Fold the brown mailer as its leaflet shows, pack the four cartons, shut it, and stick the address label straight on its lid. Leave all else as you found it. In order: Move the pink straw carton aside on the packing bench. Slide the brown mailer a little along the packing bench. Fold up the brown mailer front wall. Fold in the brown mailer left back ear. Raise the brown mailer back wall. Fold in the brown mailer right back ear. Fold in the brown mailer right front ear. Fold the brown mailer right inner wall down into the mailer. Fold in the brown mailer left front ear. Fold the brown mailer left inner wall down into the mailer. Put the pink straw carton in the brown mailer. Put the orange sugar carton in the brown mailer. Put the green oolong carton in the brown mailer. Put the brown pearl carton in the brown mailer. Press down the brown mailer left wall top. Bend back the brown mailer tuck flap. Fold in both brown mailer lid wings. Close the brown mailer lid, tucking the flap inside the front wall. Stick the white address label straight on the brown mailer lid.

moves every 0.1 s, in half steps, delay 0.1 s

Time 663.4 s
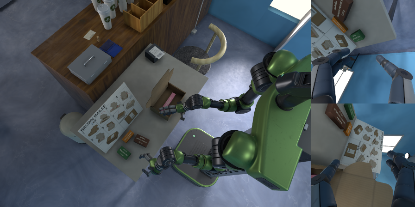C567 R527797360405528487473404491112t500435645i512564647m488564647e658790373 L496799280438576521512535407061t500540645i512461646m488461646e606788279

R473508485444560491500
R473508485445560489500
R473510485445558488500
R471510486446558486500
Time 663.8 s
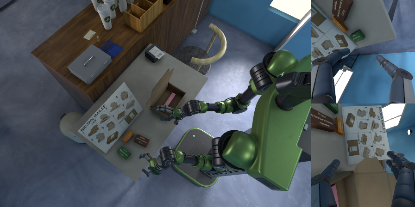C567 R522798358406532512474409532112t500435645i512564647m488564647e651790373 L496799280438576521512535407061t500540645i512461646m488461646e606788279

R470510488446560486500
R470510488444560483500
R470510490445560481500
R469510492445558479500
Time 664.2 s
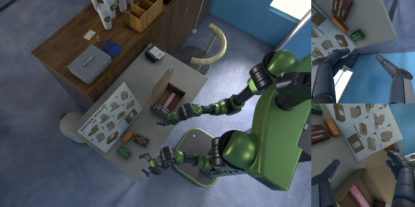C567 R517801357417546531485427567112t500435645i512564647m488564647e639790370 L496799280438576521512535407061t500540645i512461646m488461646e606788279

R469510492447558480500
R469510494448558478500
R469510494448558476500
R466510495447558473500
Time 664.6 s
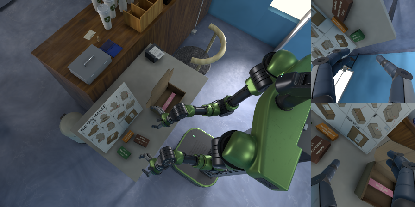C567 R511803355437567539505453588112t500435645i512564647m488564647e626788367 L496799280438576521512535407061t500540645i512461646m488461646e606788279

R468510496448558472500
R468510496449558472500
R468510496450558470500
R468510498451556468500
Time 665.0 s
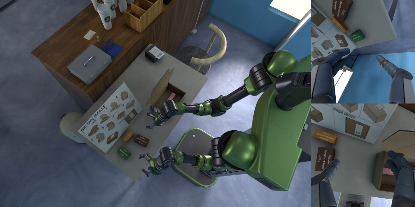C567 R506806354463587533532479592112t500435645i512564647m488564647e612784366 L496799280438576521512535407061t500540645i512461646m488461646e606788279

R469510500451556468500
R469512500451556466500
R471512499452554469500
R480508499467538477500
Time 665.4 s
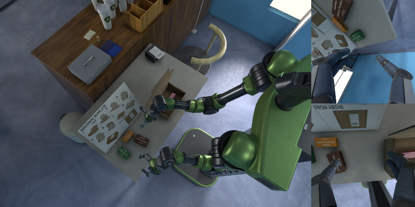C567 R501809353489598513560496580112t500435645i512564647m488564647e600778368 L496799280438576521512535407061t500540645i512461646m488461646e606788279

hold
hold
hold
hold
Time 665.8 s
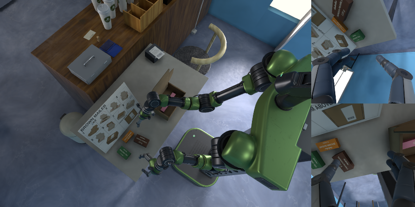C567 R498810353501600500572500569112t500435645i512564647m488564647e594775369 L496799280438576521512535407061t500540645i512461646m488461646e606788279

B501501501
B505509511
B512522528
B518533542
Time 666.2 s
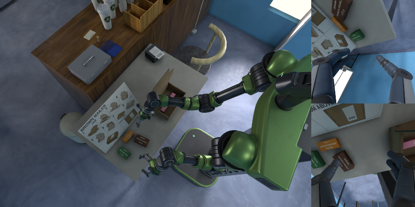C567 R497810351500600500571500570112t500435645i512564647m488564647e592775368 L496799278438576520513535407061t500540645i512461646m488461646e605788278

B520536545
B516530537
B509517520
R514492508
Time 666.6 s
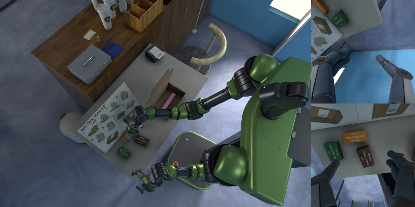C567 R478811326501600500562499578112t500435645i512564647m488564647e572775356 L485800253437576513524535410061t500540645i512461646m488461646e596788268

hold
hold
hold
hold
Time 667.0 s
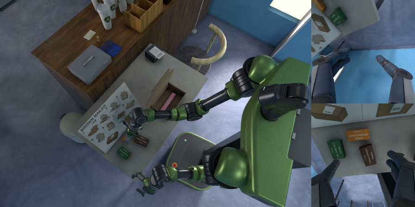C567 R480809326500600500561501579112t500435645i512564647m488564647e572775355 L488798253436576511525535409061t500540645i512461646m488461646e596788267

hold
hold
hold
hold
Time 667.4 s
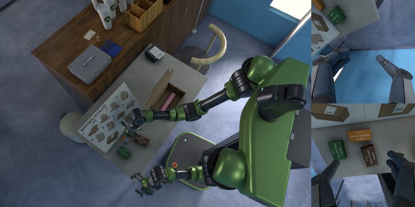C567 R478810325501600500561500579112t500435645i512564647m488564647e571775355 L486800252436576512525535410061t500540645i512461646m488461646e595788267

hold
hold
hold
R467500516
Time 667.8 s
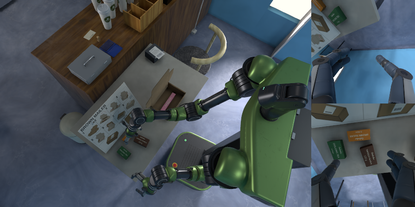C567 R478810325500600500561500579112t500435645i512564647m488564647e571775355 L487799252436576512525535410061t500540645i512461646m488461646e596788267

R438504531
R431526533
R450554524
R476582514
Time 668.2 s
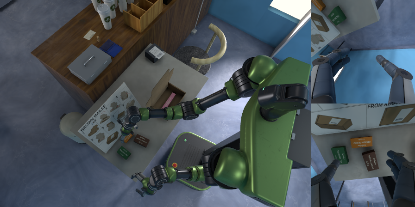C567 R470811329501600500561500579112t500435645i512564647m488564647e565771356 L486799252436576512525535410061t500540645i512461646m488461646e596788267

R492592506
R501570502
hold
hold
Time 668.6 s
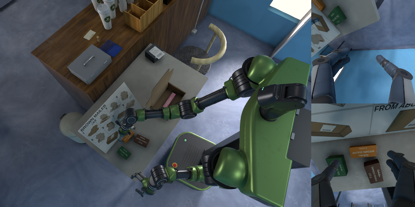C567 R467826330501600500561499579112t500435645i512564647m488564647e563769356 L486799252436576512525535410061t500540645i512461646m488461646e596788267

hold
hold
R502540501
R504576501
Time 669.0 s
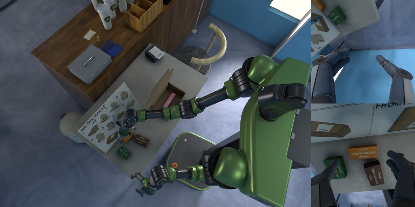C567 R467827330500600500561500579112t500435645i512564647m488564647e563769356 L486799252436576512525535410061t500540645i512461646m488461646e596788267

R504586501
R504562501
R502532501
hold
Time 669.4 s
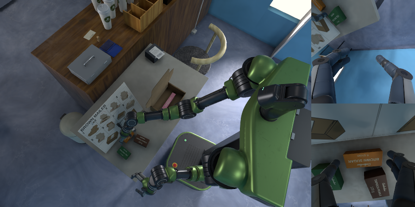C567 R467839330501600500561500579112t500435645i512564647m488564647e562768356 L486799252436576512525535410061t500540645i512461646m488461646e596788267

R504502501
Rt500505501i500496500m500497500
Rt500506500i500495500m500496499
R502498501t500506500i500495500m500496500
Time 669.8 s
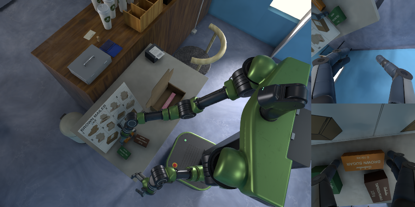C567 R467841330500600500561500579111t500435645i512563647m488563647e562768356 L486799252436576512525535410061t500540645i512461646m488461646e596788267

Rt500505500i500495500m500496500
Rt500505500i500495500m500495500
Rt500505500i500495500
Rt500505500i500495500m500495500
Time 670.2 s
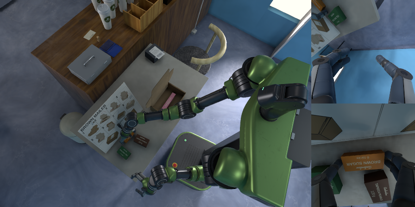C567 R467841330500600500561500579097t500442645i512557646m488558647e562768356 L486799252436576512525535410061t500540645i512461646m488461646e596788267

Rt500505500i500495500m500495500
Rt500505500i500495500m500495500
Rt500505500i500494500m500495500
Rt500501500i500499500m500499500
Rt500505500i500497500m500497500
Rt500508501i500494501m500494501
Rt500511501i500492501m500493501
hold
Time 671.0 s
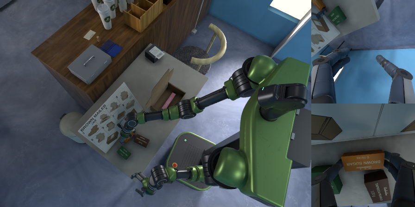C567 R467841330500600500561500579085t500449645i512552646m488552647e562768356 L486799252436576512525535410061t500540645i512461646m488461646e596788267

Rt500510500i500491500m500492500
Rm500491500
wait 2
R502454501
R502410501
R502374501
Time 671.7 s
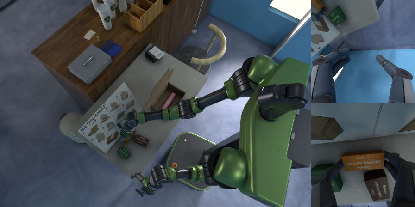C567 R467838330500600500561500579084t500449646i512551647m488551647e562768356 L486799252436576512525535410061t500540645i512461646m488461646e596788267

R508370502
R521382508
R539404517
R566436530
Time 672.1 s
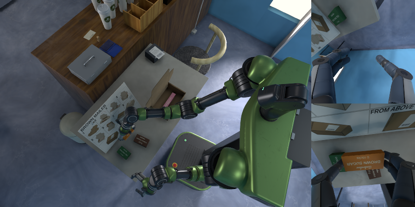C567 R468816331500600500561500579084t500449646i512551647m488551647e564770356 L486799252436576512525535410061t500540645i512461646m488461646e596788267

R591464541500498500500
R611484550
R620494555
R621498559501498498500
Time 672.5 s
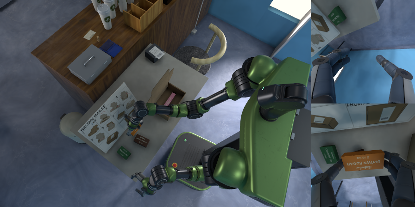C567 R484810338499600500561501579084t500449646i512551647m488551647e575778359 L486799252436576512525535410061t500540645i512461646m488461646e596788267

R620500561501496498500
R617500564
R616502570501496498500
R612500575
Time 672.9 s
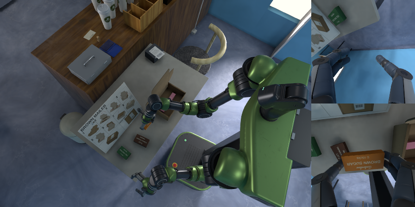C567 R504810348499600500560501580084t500449646i512551647m488551647e593786364 L486799252436576512525535410061t500540645i512461646m488461646e596788267

R609502579
R606500584501498498500
R601502587501496498500
R596500592
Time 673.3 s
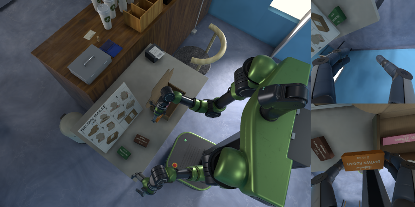C567 R522810362500600500559500581084t500449646i512551647m488551647e609790366 L486799252436576512525535410061t500540645i512461646m488461646e595788267

R593500595500496500500
R589500600
R583506599
R566532580502498499500
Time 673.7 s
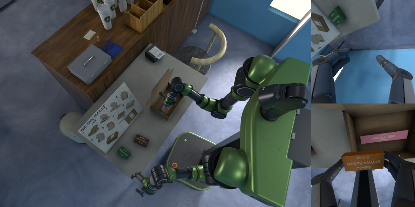C567 R538810378499600499557501582084t500449646i512551647m488551647e621791365 L486799252436576512525535410061t500540645i512461646m488461646e595788267

R546558554
R524554527
R511532511
hold
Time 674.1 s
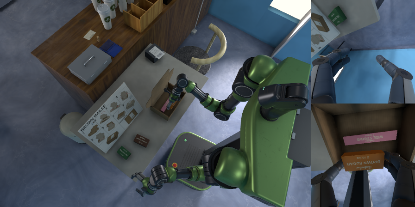C567 R546818387500600500556500583084t500449646i512551647m488551647e626790362 L487799252436576512525535410061t500540645i512461646m488461646e595788267

hold
hold
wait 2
R500526500
R500554500
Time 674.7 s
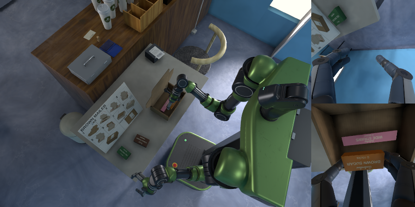C567 R546818387500600500556500583084t500449646i512551647m488551647e627790362 L486799252436576512525535410061t500540645i512461646m488461646e595788267

R502576499
R502578499
R502574499
R502566501
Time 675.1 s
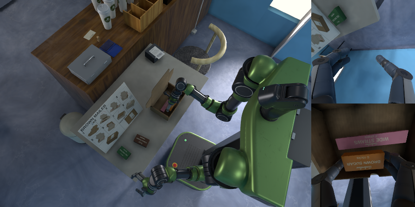C567 R546831387500600500556500583084t500449646i512551647m488551647e629790361 L487799252436576512525535410061t500540645i512461646m488461646e595788267

R502550501
R502534501t500507500i500494500m500494500
R502518499t500502500i500498500m500498500
Rt500499500i500501500m500501500
